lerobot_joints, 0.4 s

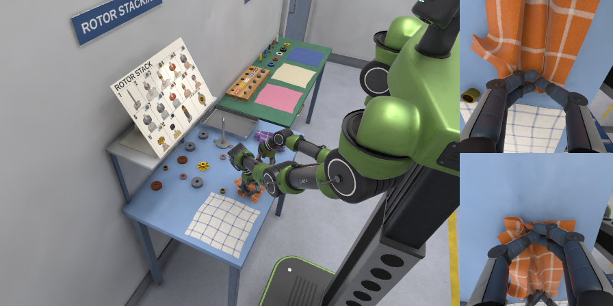R joints 18 -10 94 15 -48 155, 436 -314 15, -2 0 -100, -100 -1 2, 0, tips 0 -3 141, 12 4 143, -12 5 144. L joints -39 34 34 24 -99 36, 441 -122 15, 2 0 -100, -100 0 -2, 0, tips 0 7 142, 12 -7 144, -12 -8 143. Torso joints 748. Base. Camera 150 736 1153, 30 -65 -70, -90 -44 2
{"right_j1.pos": 17.8, "right_j2.pos": -10.4, "right_j3.pos": 94.2, "right_j4.pos": 15.3, "right_j5.pos": -47.6, "right_j6.pos": 155.0, "right_grip.pos": 0, "right_thumb_x.pos": 0.0, "right_thumb_y.pos": -2.7, "right_thumb_z.pos": 141.0, "right_index_x.pos": 11.5, "right_index_y.pos": 3.7, "right_index_z.pos": 143.1, "right_middle_x.pos": -11.5, "right_middle_y.pos": 4.7, "right_middle_z.pos": 144.1, "left_j1.pos": -38.8, "left_j2.pos": 34.2, "left_j3.pos": 34.2, "left_j4.pos": 23.6, "left_j5.pos": -99.3, "left_j6.pos": 36.2, "left_grip.pos": 0, "left_thumb_x.pos": 0.0, "left_thumb_y.pos": 7.2, "left_thumb_z.pos": 142.0, "left_index_x.pos": 11.5, "left_index_y.pos": -6.8, "left_index_z.pos": 143.9, "left_middle_x.pos": -11.5, "left_middle_y.pos": -8.0, "left_middle_z.pos": 143.4, "t1.pos": 747.8, "forward.pos": 0.0, "left.pos": 0.0, "turn_left.pos": 0.0}

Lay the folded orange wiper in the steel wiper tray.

{"right_j1.pos": 18.8, "right_j2.pos": -12.9, "right_j3.pos": 98.5, "right_j4.pos": 18.0, "right_j5.pos": -46.0, "right_j6.pos": 153.1, "right_grip.pos": 0, "right_thumb_x.pos": 0.0, "right_thumb_y.pos": 13.2, "right_thumb_z.pos": 131.9, "right_index_x.pos": 11.5, "right_index_y.pos": -9.3, "right_index_z.pos": 137.4, "right_middle_x.pos": -11.5, "right_middle_y.pos": -9.1, "right_middle_z.pos": 136.9, "left_j1.pos": -39.7, "left_j2.pos": 29.0, "left_j3.pos": 46.7, "left_j4.pos": 22.7, "left_j5.pos": -103.9, "left_j6.pos": 40.0, "left_grip.pos": 0, "left_thumb_x.pos": 0.0, "left_thumb_y.pos": -10.2, "left_thumb_z.pos": 132.3, "left_index_x.pos": 11.5, "left_index_y.pos": 6.6, "left_index_z.pos": 137.3, "left_middle_x.pos": -11.5, "left_middle_y.pos": 5.6, "left_middle_z.pos": 137.9, "t1.pos": 747.4, "forward.pos": -0.2, "left.pos": -0.1, "turn_left.pos": 0.0}
